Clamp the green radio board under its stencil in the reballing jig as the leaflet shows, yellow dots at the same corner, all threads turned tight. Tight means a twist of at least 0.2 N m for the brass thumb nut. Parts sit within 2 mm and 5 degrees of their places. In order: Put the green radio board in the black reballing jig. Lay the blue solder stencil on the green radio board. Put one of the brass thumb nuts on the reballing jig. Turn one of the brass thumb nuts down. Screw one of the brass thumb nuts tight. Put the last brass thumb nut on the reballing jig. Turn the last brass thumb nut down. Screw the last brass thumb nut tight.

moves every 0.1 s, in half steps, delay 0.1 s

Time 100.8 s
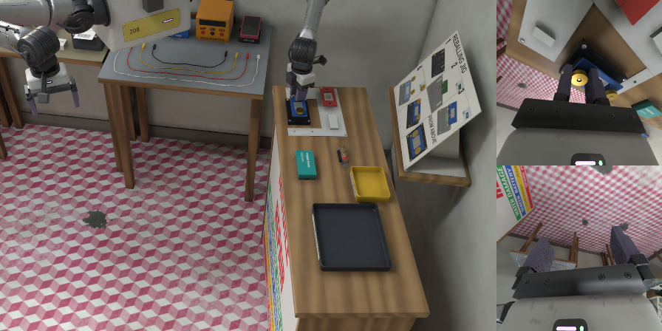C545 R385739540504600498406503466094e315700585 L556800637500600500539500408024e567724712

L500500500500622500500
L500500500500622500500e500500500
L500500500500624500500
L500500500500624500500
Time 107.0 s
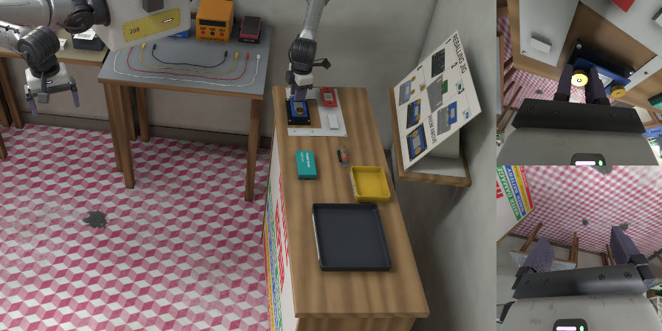C545 R385739540504600498406503466094e315700585 L556800637500600500508500400024e567723712

L500500500500624500500
L500500500500624500500
L500500500500624500500e500496500
L500500500500622500500
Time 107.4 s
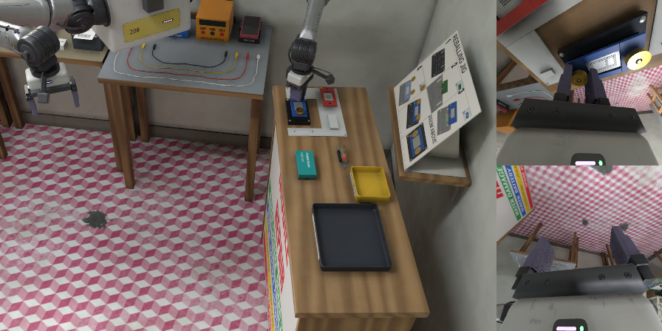C545 R385739540504600498406503466094e315700585 L556800637500600500429500430024e567724712

L500500500500622500500
L500500500500622500500e500500500
L500500500500622500500
L500500500500624500500
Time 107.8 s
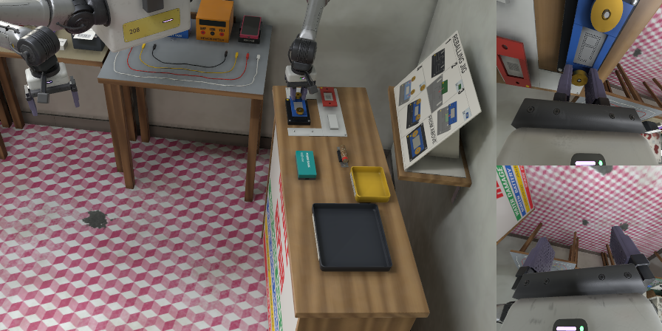C545 R385739540504600498406503466094e315700585 L556800637500600500400500509024e567723712

L500500500500624500500e500500500
L500500500500622500500
L500500500500622500500
L500500500500624500500e499496498
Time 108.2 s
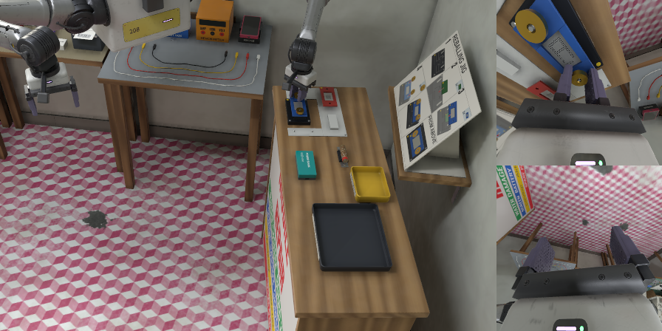C545 R385739540504600498406503466094e315700585 L556800637500600500443500582024e568724712

L500502500500624500500
L500502500500624500500
L500502500500622500500
L500502500500622500500e500496500
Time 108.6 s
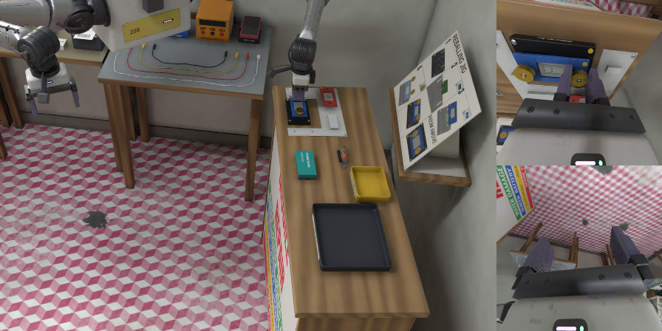C545 R385739540504600498406503466094e315700585 L556801637500600500527500596024e567724712

L500502500500624500500
L500502500500624500500
L500502500500614500510
L500502500500574500507
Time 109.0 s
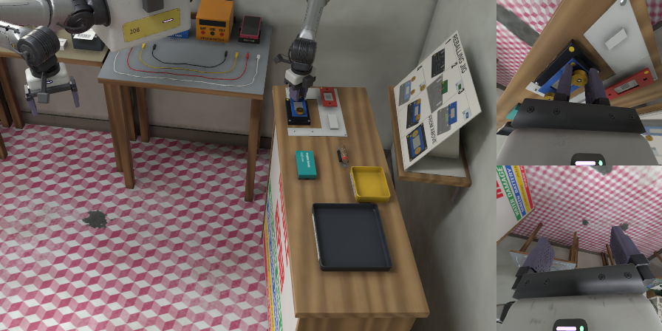C545 R385739540504600498406503466094e315700585 L556801637500600500586500551024e567724712

L500502500500530500500
hold
hold
hold
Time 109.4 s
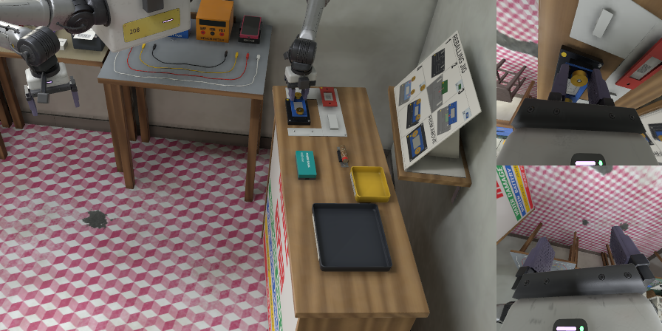C545 R385739540504600498406503466094e315700585 L556801637500600500598500520034e568725712

L500498500500492500500e499494494
L500498500500452500500e499494494
L499500498500406500500
L500502500500382500500
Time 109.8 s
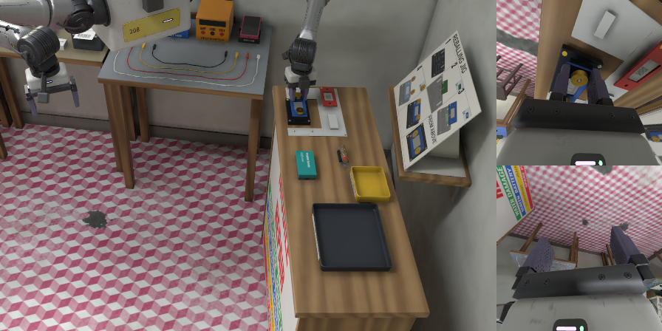C545 R385739540504600498406503466094e315700585 L556801637500600500595500532031e567724712

L500500500500378500500e500498500
L500498500500376500500
L500498500500378500500
L500502500500378500500e500498500
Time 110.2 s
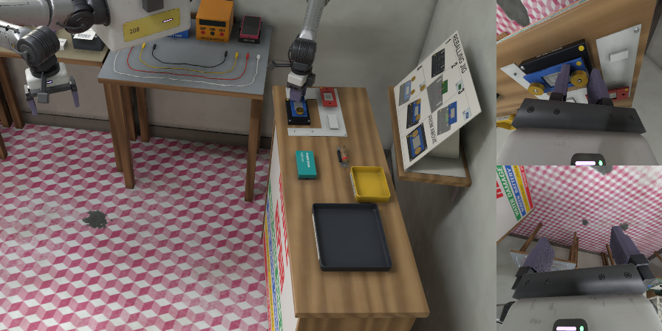C545 R385739540504600498406503466094e315700585 L556801637500600500538500593031e568724712

L500502500500378500500
L500500500500376500500
L500500500500376500500e499496498
L500500500500376500500
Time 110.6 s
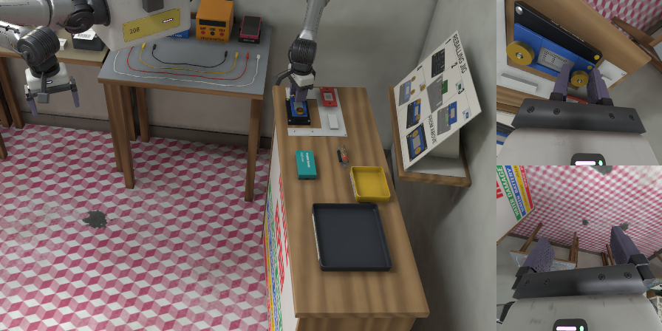C545 R385739540504600498406503466094e315700585 L556801637500600500454500589031e568724712

L500498500500378500500
L500498500500378500500
L500500500499378498500e500498500
L500500500499376498500
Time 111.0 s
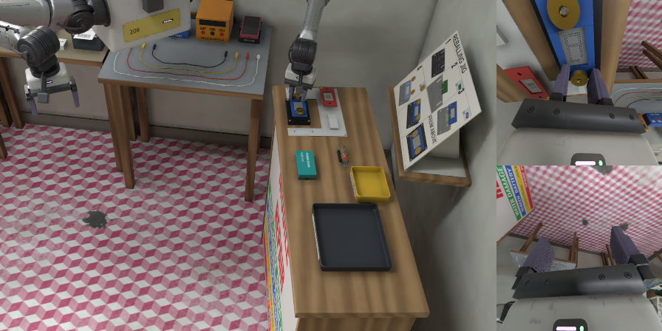C545 R385739540504600498406503466094e315700585 L556801637500600500402500521031e567724712

L500500500500378500500
L500502500500378500500e500496500
L500500500500378500500
L500498500500376500500
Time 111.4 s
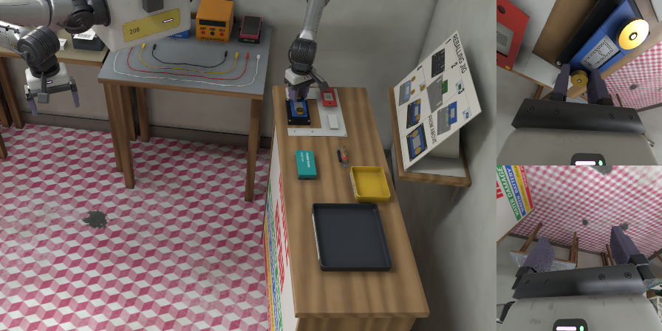C545 R385739540504600498406503466094e315700585 L556801637500600500428500431031e567723712

L500500500500376500500e500500500
L500502500500378500500
L500500500500378500500
L500500500500376500500e500498500
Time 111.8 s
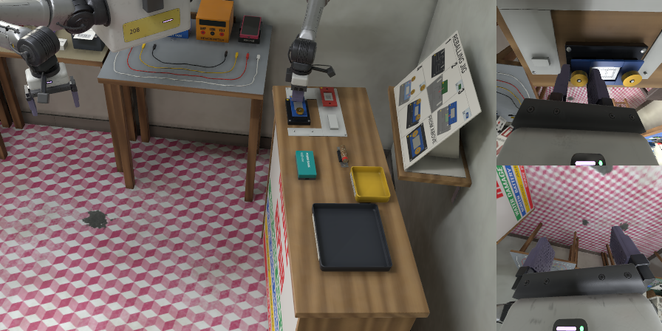C545 R385739540504600498406503466094e315700585 L556801637500600500496500400031e567724712

L500500500500384500482
L500500500500426500500
L500500500500470500500
hold
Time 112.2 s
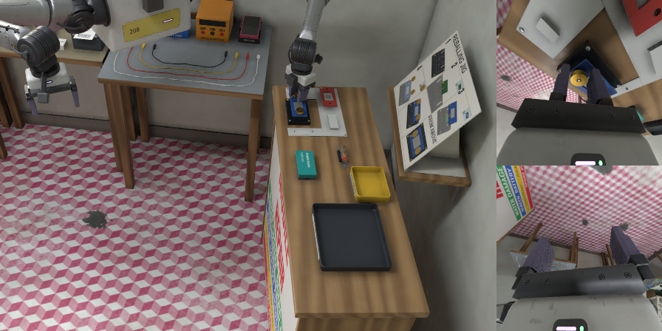C545 R385739540504600498406503466094e315700585 L556801637500600500566500425031e567724712

hold
hold
L500500500500508500500
L500500500500550500500
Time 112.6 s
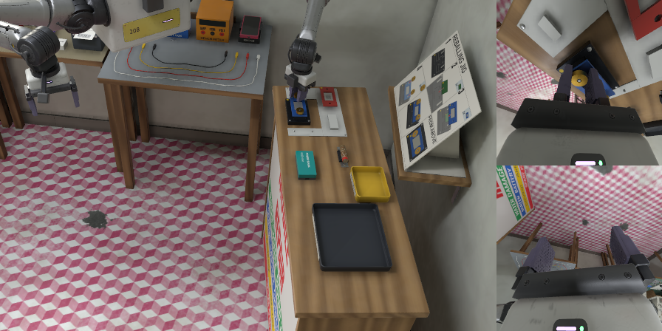C545 R385739540504600498406503466094e315700585 L556801637500600500567500425024e567724712

L500500500500594500500e499494498
L500500500500618500500
L500500500500622500500
L500500500500622500500
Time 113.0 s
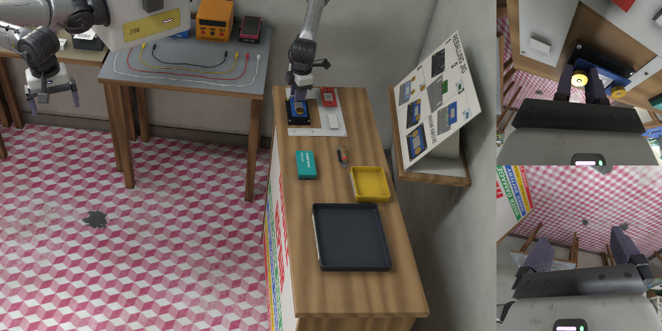C545 R385739540504600498406503466094e315700585 L556801637500600500508500400024e567724712

L500500500500624500500e500498500
L500500500500624500500
L500500500500624500500
L500500500500624500500e500498500
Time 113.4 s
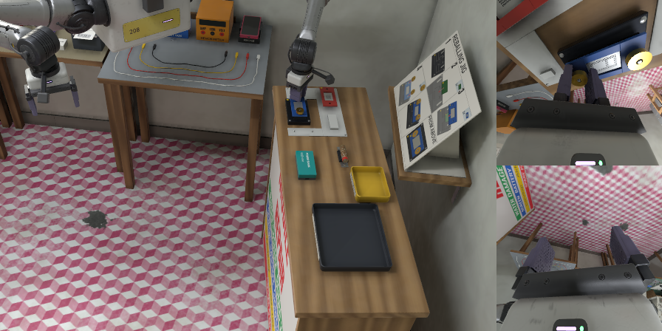C545 R385739540504600498406503466094e315700585 L556801637500600500429500430024e568724712

L500500500500622500500
L500500500500622500500
L500500500500624500500e500502500
L500500500500624500500
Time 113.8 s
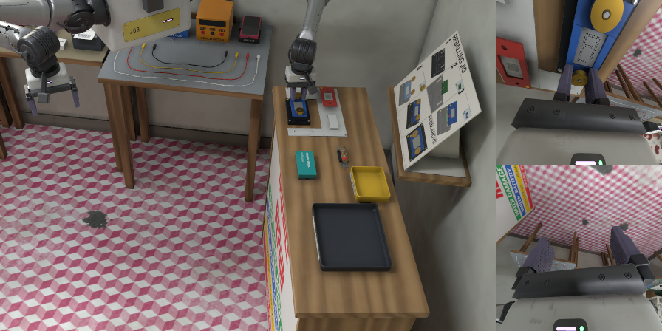C545 R385739540504600498406503466094e315700585 L556801637500600500400500499024e568724712

L500500500500624500500e499496494
L500500500500622500500
L500500500500624500500
L500500500500624500500e500500500
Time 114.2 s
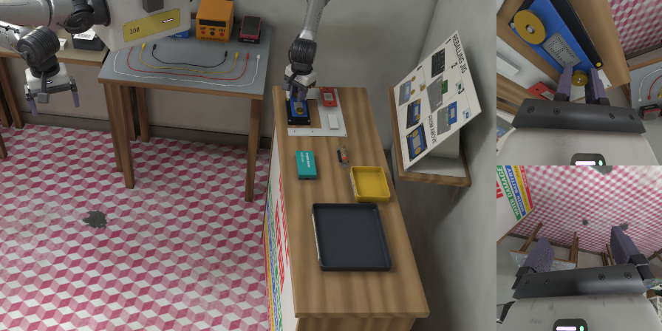C545 R385739540504600498406503466094e315700585 L556801637500600500435500576024e567724712

L500500500500624500500
L500500500500624500500
L500500500500622500500e500500500
L500500500500622500500
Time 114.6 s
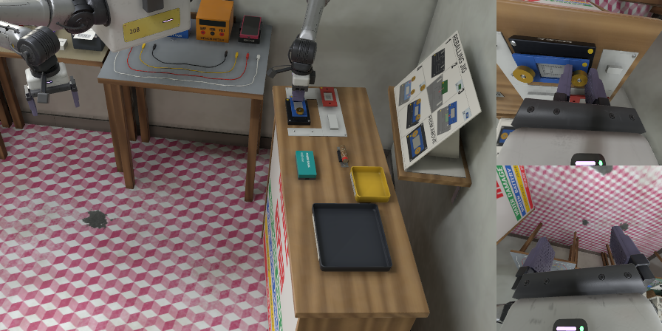C545 R385739540504600498406503466094e315700585 L556801637500600500528500596024e568724712

L500500500500616500500
L500500500500576500500e500498500
L500500500500532500500
hold
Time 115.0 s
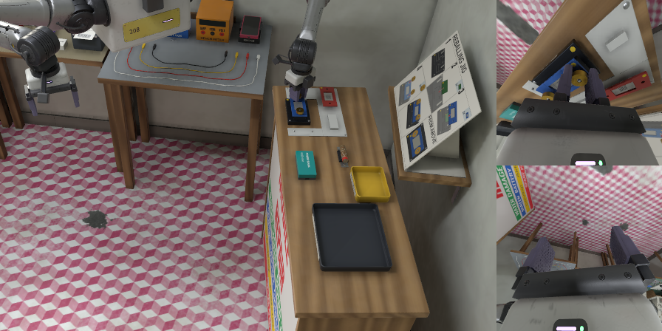C545 R385739540504600498406503466094e315700585 L556801637500600500579500561025e567724712

hold
L500500500500504500510
L500500500500502500508
L500500500500502500500
hold
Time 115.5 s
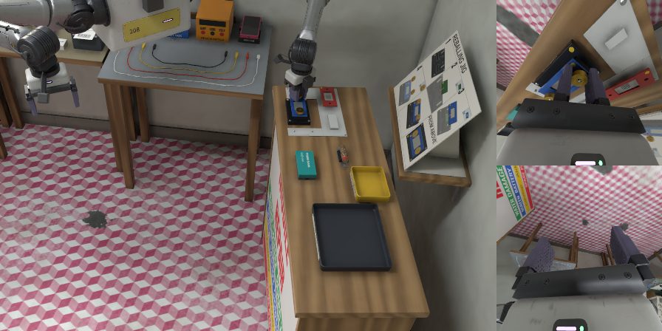C545 R385739540504600498406503466094e315700585 L556801637500600500580500560029e567724712

hold
hold
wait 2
L500486500
L500466500500500500537
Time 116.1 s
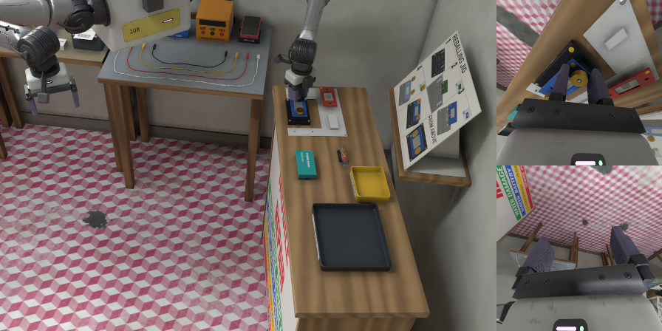C545 R385739540504600498406503466094e315700585 L556801637500600500581500559033e567724712

L496444502500496500500
L492430506500492500500
L482428517500480500500
L471436527500468500500e494474531
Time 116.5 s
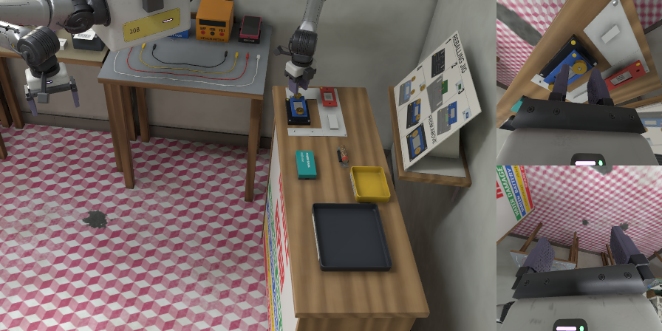C545 R385739540504600498406503466094e315700585 L555789638500600500578500562041e567720717

L465446532500460500500
L465450532500460500500
L468456530500462500500
L471462527501468502500
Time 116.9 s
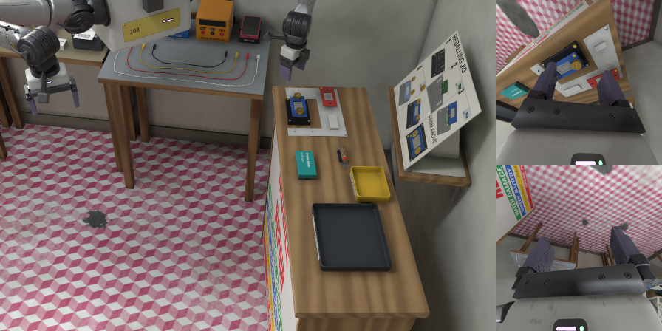C545 R385739540504600498406503466094e315700585 L548778644500600499559500581070e566716724

L482478517503480501500
hold
hold
hold
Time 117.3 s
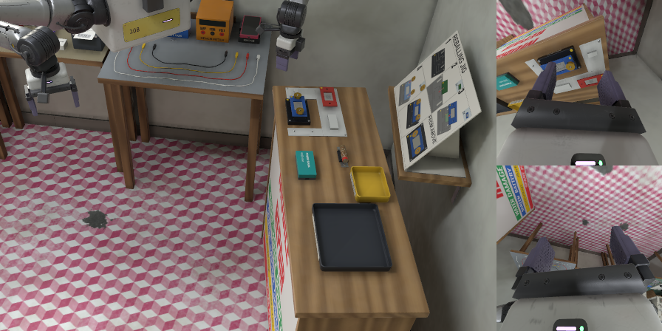C545 R385739540504600498406503466094e315700585 L545774647500600500548500588070e565716725

L500500500
hold
hold
hold
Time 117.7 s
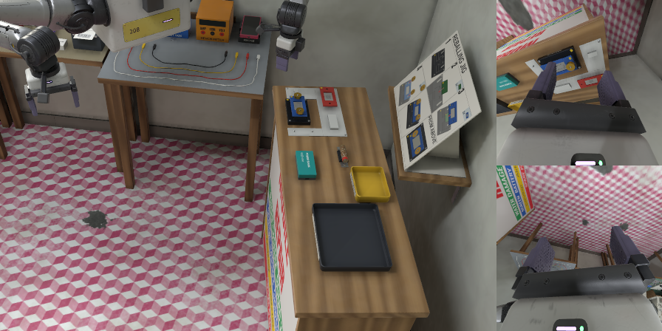C545 R385739540504600498406503466094e315700585 L545774647500600501548499587070e565716725

hold
hold
hold
hold
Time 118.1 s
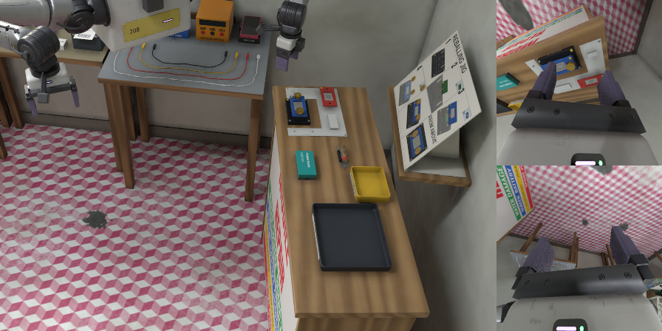C545 R385739540504600498406503466094e315700585 L545774647500600501548499587070e565716725

done
